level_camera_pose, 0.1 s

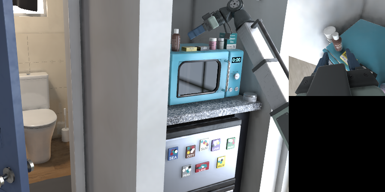R 213 103 1380, -82 55 13, 16 0 99, 57. Camera 1592, 1 27 96, 100 -2 0
R553526595418555513516500599057

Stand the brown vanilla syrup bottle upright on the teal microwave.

R552526596
